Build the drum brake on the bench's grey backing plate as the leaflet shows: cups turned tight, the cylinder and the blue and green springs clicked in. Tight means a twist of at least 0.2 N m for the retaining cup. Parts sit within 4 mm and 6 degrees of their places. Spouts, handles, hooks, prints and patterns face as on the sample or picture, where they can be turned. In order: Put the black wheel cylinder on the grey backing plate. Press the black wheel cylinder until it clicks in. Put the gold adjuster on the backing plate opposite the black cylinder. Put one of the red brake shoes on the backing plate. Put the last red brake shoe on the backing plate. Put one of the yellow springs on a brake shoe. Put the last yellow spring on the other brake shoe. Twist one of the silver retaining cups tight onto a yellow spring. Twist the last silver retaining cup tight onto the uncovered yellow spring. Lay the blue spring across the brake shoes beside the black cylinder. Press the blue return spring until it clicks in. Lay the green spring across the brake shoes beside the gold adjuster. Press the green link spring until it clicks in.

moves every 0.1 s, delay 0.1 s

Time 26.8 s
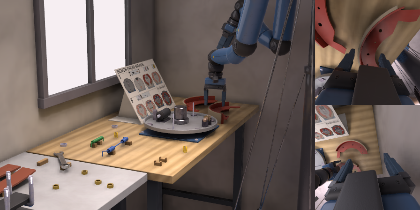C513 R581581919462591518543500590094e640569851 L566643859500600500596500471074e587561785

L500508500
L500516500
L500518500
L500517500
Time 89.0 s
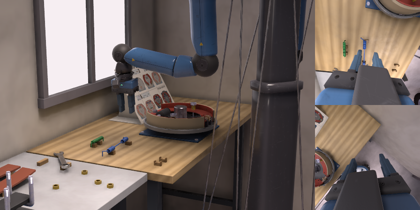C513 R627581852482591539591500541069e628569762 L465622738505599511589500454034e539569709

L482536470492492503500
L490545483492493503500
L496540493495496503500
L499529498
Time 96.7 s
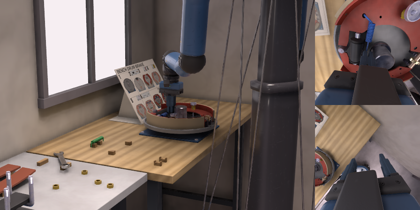C513 R627581852482590539591500541069e628569761 L511636800499600500590500457005e527569723

hold
L500501500
hold
L500496499501500501500
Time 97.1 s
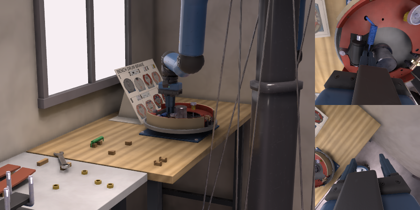C513 R626581853483591539591500541069e628569762 L511637801500600499590500457005e527569723

L500492498501500501500
L499492498
L499496499
hold
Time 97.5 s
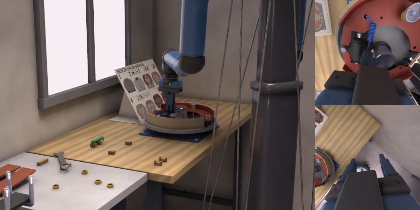C513 R626581852483591539591500541069e628569762 L510635800499600501590501457005e528569722

hold
hold
hold
L500501500500500500495
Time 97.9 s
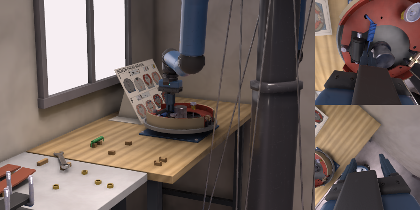C513 R626581853483591539591500541069e628569762 L510634800499600501590501457005e528569722

L501503500
L501503500
hold
L500501500
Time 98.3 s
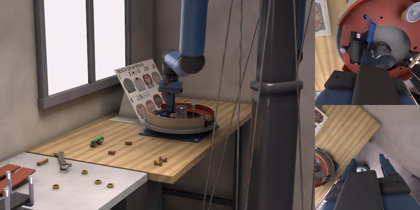C513 R626581853483591539591500541069e628569762 L511636800499600500590501457000e528569722

L500503500
L499509501
L498514502
L497516502
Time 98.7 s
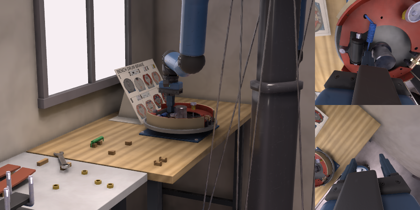C513 R627581852482590539591500541069e628569762 L511636800499600501590501457000e527569722

L497518502
hold
L498517502
L498510501500499499500
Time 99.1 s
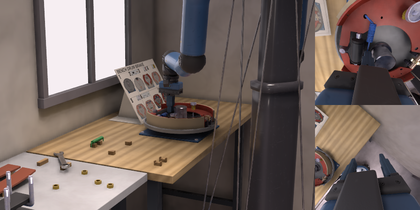C513 R627581851482590539591500541069e628569761 L511636800499600501590501457000e527568723

L499503500
L499502500
hold
hold
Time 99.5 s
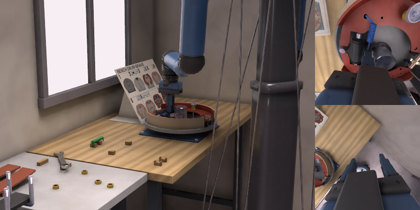C513 R626581853483591539591500541069e628569762 L511636800500600500590500457000e527569722

L499491500
L496479497
L486472490
L475472482
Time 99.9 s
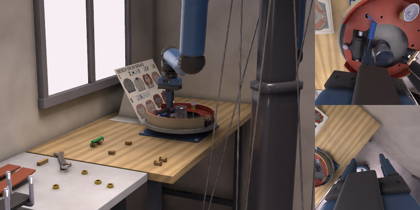C513 R626581853483591539591500541069e628569762 L510632800500600501591501457000e528569721

L467481476
L462491472
L459497470
L459500470
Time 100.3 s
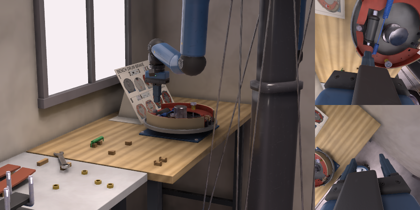C513 R626581852482591539591500541069e628569762 L494623788500600501591501458000e528569716

L459501470
L459501471
L459501471
L459500470
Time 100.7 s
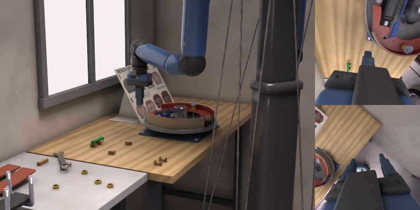C513 R626581853482591539591500541069e628569762 L476623775500600501591500458000e528569714

L459500470
L459501470
L459504471
L459508471499501501500
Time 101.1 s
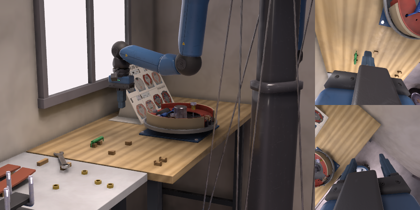C513 R626581852482591539591500541069e628569762 L458623762500600501591500458000e524569716

L461515473
L465523476
L474533482
L483539488
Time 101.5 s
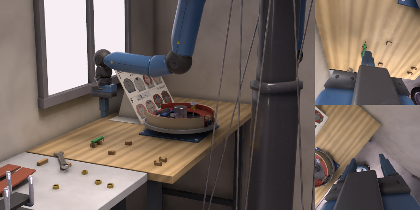C513 R626581853482591539591500541069e628569762 L443630751500600501590500457000e516568718

L491535494
L497525499
L500513500
hold
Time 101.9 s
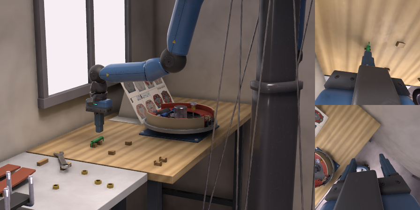C513 R626581853483591539591500541069e628569762 L438645748500600500590500457000e511567719

hold
hold
L500500500500500500524
hold
hold
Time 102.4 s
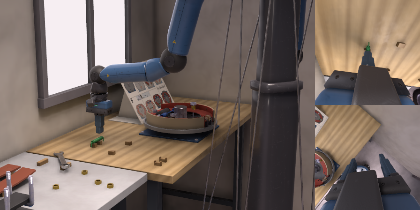C513 R626581852483591539591500541069e628569762 L439645748499600500590501457000e511567719

hold
hold
hold
L500501500
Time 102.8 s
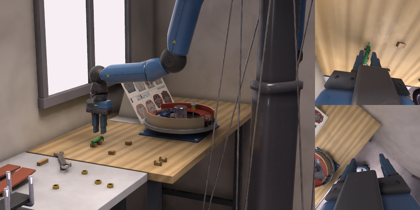C513 R626581853483591539591500541069e628569762 L439645748499600500590501457024e511567719

L500507500500500499500
L500513501
L500515501
L500513500
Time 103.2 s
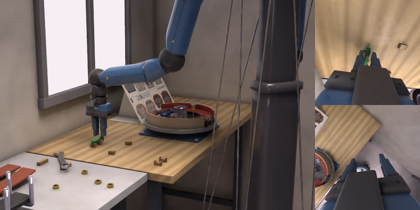C513 R626581852483591539591500541069e628569762 L439649748500600500590500457024e510567720

L500507500
hold
hold
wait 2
L500500500500500500476
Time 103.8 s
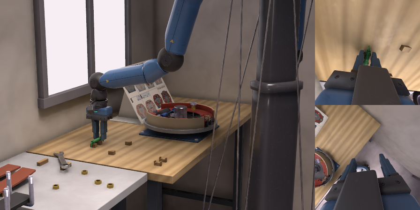C513 R626581853483591539591500541069e628569762 L439652748500600500590500457024e508566720

hold
hold
hold
hold
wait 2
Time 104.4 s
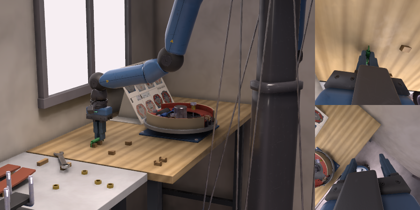C513 R626581853483591539591500541069e628569762 L439652748500600500590500457013e508566720

hold
L500493500
L500480500
L503467500
L507456502
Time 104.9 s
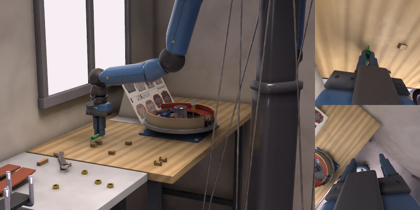C513 R626581853483591539591500541069e628569762 L438646749500600501590500457013e510567720

L514453505
L524456509
L533464513
L541474516
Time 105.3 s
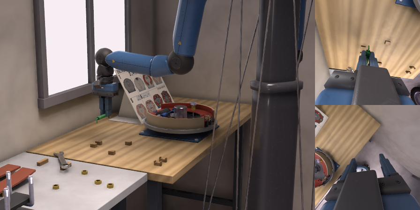C513 R626581852483591539591500541069e628569762 L447626752499600500590501457013e518568717

L547485518
L550493519
L550498519
L550500519
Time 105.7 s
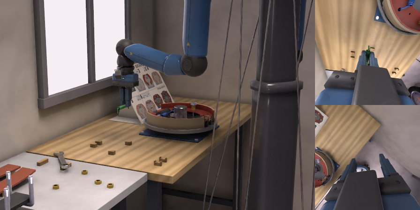C513 R626581853483591539591500541069e628569762 L467620760499600500590501457013e529569712

L550500519
L550500519
L550501520
L550501520
